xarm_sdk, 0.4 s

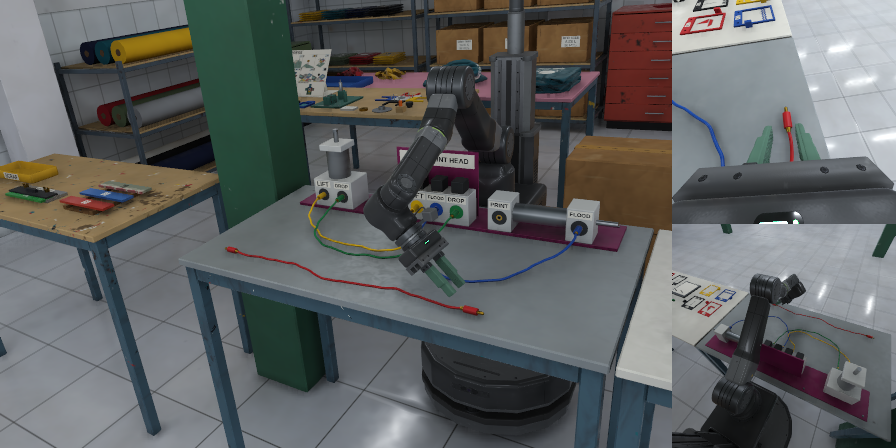R 747 157 54, 5 72 -69, 100 -8 0, 32. Base. Camera 1736 579 684, -75 -53 -40, -54 83 -11
arm.set_servo_cartesian([747.2, 156.7, 54.3, -179.6, -46.4, 85.2])
arm.set_gripper_position(245)
base.move(0.0, 0.0, 0.0)

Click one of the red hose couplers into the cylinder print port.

arm.set_servo_cartesian([751.0, 163.8, 44.4, -180.1, -45.7, 80.7])
